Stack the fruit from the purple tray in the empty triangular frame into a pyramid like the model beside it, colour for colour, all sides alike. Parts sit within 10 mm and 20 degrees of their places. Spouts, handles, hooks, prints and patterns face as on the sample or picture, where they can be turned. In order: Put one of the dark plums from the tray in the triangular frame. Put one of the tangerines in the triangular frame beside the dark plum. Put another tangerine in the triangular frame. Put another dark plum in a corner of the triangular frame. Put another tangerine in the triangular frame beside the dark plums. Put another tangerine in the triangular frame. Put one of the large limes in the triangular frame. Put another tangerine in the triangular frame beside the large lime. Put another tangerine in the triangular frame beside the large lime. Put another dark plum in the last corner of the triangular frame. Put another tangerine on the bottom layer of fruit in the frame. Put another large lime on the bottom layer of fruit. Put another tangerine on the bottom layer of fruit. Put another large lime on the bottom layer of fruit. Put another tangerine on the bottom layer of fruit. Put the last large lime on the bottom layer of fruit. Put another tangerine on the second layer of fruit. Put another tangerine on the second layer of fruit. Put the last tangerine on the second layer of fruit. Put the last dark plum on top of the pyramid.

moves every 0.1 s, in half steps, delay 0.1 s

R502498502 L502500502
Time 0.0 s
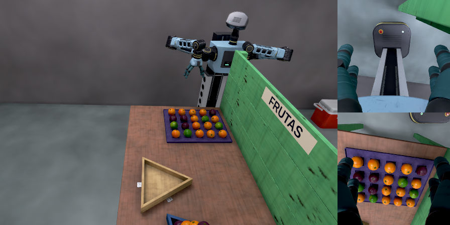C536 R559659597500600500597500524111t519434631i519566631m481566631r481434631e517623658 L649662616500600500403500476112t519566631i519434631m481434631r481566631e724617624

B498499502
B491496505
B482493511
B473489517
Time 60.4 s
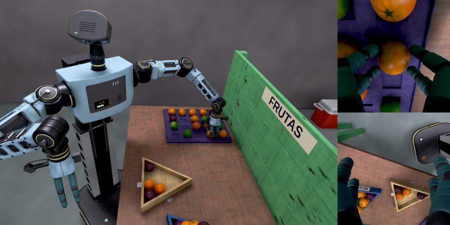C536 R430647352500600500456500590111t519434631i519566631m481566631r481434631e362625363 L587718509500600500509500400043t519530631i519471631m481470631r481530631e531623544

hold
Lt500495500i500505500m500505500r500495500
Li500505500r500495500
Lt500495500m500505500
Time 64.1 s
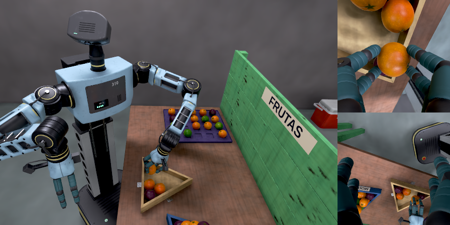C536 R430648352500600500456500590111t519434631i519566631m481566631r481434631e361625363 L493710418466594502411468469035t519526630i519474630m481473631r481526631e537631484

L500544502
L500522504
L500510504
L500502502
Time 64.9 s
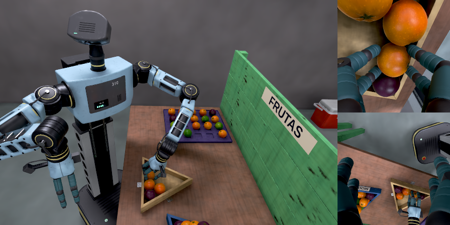C536 R430647352500600500456500590111t519434631i519566631m481566631r481434631e361625363 L493716418466594501411467469035t519525630i519474630m481473631r481526631e536634484

Lt500499500i500502500m500502500r500498500
Lt500501500i500499500m500499500r500501500
Lt500503500i500497500m500497500r500503500
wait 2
L500498502
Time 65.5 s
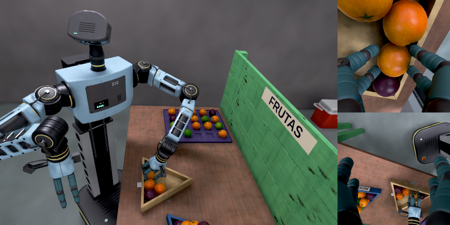C536 R430648352500600500456500590111t519434631i519566631m481566631r481434631e361625363 L493716418466594501411467469041t519529631i519471631m481471631r481529631e536634484

L506480503
L516460505
L533436517502496500500
L547424535502492498500t500505500i500495500m500495500r500505500
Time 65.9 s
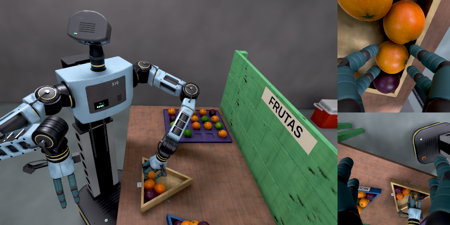C536 R430648352500600500456500590111t519434631i519566631m481566631r481434631e361625363 L495712418466594500411468469042t519529631i519471631m481470631r481529631e538631486

L560430562507482495500t500506500
L568444585509474493500e523454595
L571462601513466491500
L570476609513462489500
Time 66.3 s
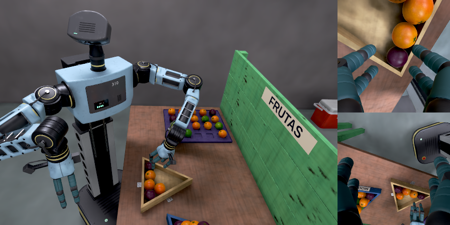C536 R430647352500600500456500590111t519434631i519566631m481566631r481434631e361625363 L507700431470595499415472455052t519534631i519466631m481466631r481534631e542623502

L568486613515460489500r500501500
L566492613513458489500
L564496614513458489500
L564496614511458489500
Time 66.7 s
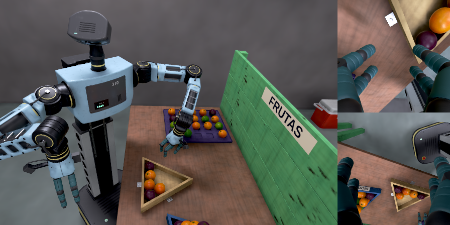C536 R430647352500600500456500590111t519434631i519566631m481566631r481434631e361625363 L518698448475597499426480436052t519535631i519466631m481466631r481534631e540621524

L564496614511458489500
L566498615511458489500
L564498614511458489500
L566498615509456487500
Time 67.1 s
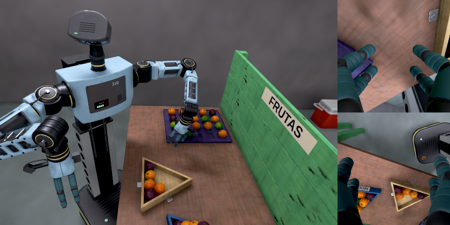C536 R430647352500600500456500590111t519434631i519566631m481566631r481434631e361625363 L530697468481598499444489418052t519535631i519466631m481466631r481534631e532620544

L564498614509456487500
L564498614507456489500
L564496614507458489500e432502564
L566498615507458489500e434506556
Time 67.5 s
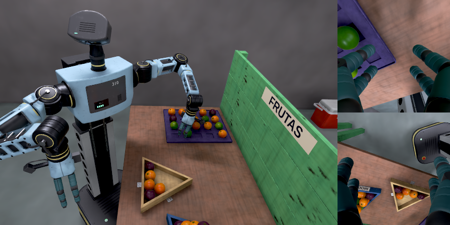C536 R430647352500600500456500590111t519434631i519566631m481566631r481434631e361625363 L542697488488599499467495406052t519535631i519466631m481466631r481534631e519620558

L566500613505458488500e437508548
L566502615505456488500e442504541
L564506614503458488500e447506533
L564514612503462488500
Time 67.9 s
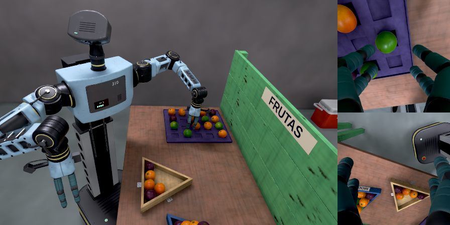C536 R430647352500600500456500590111t519434631i519566631m481566631r481434631e361625363 L553697508495600499492499400052t519535631i519466631m481466631r481534631e509621566

L559532604503472490500
L552546591503482494500
L534554563
L517550534
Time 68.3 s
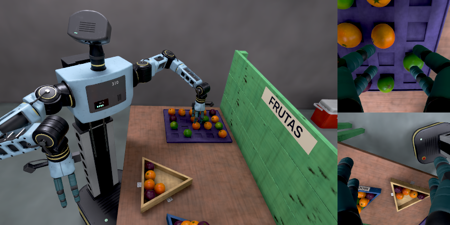C536 R430647352500600500456500590111t519434631i519566631m481566631r481434631e361625363 L564704526499600499509499400052t519535631i519466631m481466631r481534631e506621568

L505534513
hold
hold
hold
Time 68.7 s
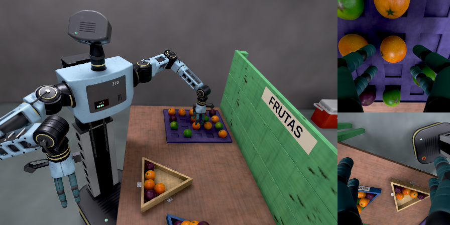C536 R430647352500600500456500590111t519434631i519566631m481566631r481434631e361625363 L565708527500600500509500400052t519535631i519466631m481466631r481534631e508621567

hold
L496514502
L496528502t500496500i500503500m500503500r500496500e504510496
L496538502i500505500m500505500r500495500e511510493
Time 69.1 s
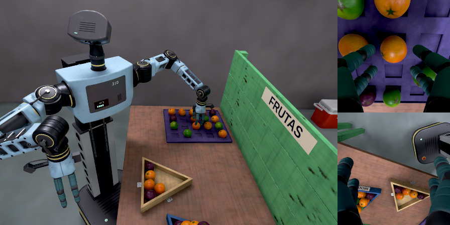C536 R430647352500600500456500590111t519434631i519566631m481566631r481434631e361625363 L565710528500600500509500400052t519535631i519466631m481466631r481534631e508622566

L498538500i500503500m500503500r500497500
L498534500500500498500t500497500i500505500m500506500r500495500
L498526502t500499500i500500501m500501500r500499500
L498516502i500499500m500499500r500501500
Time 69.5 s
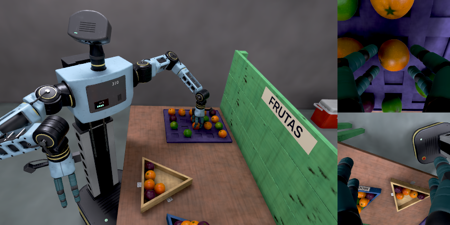C536 R430647352500600500456500590111t519434631i519566631m481566631r481434631e361625363 L565716528500600500509500400043t519530631i519471631m481471631r481529631e511622565

Lt500501500m500498500
Li500499500r500501500
Lt500495500i500505500m500505500r500495500
Lt500495500i500505500m500505500
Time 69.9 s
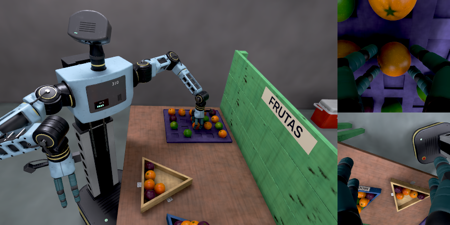C536 R430647352500600500456500590111t519434631i519566631m481566631r481434631e361625363 L565718528500600500509500400045t519530631i519469631m481470631r481530631e511622565

Lt500495500i500505500m500505500r500495500
Lt500499500i500501500m500501500r500499500
Lt500497499i500506499m500506499r500494499
Lt500494498i500511497m500511497r500489497
L498494500
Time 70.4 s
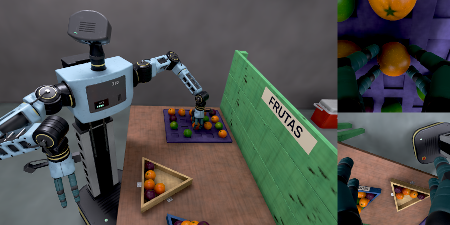C536 R430647352500600500456500590111t519434631i519566631m481566631r481434631e361625363 L565718528500600500509500400037t519526631i519473631m481473631r481527631e511622565

L498474500
L496448498i500509498m500509498r500491498
L486422481500496502500
L474410459502492504500
